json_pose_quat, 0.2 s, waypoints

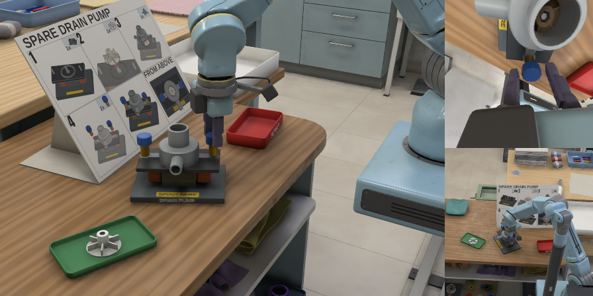R 394 382 109, 0 0 -100, 75 -66 0, 37. Camera -48 1151 547, 43 -78 -46, -87 -49 1
{"arm": {"position": [0.394, 0.382, 0.109], "rotation": [0.002, -0.911, -0.413, 0.000], "gripper": 0.037}}

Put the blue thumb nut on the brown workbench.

{"arm": {"position": [0.400, 0.387, 0.109], "rotation": [0.001, -0.981, -0.194, -0.005]}}
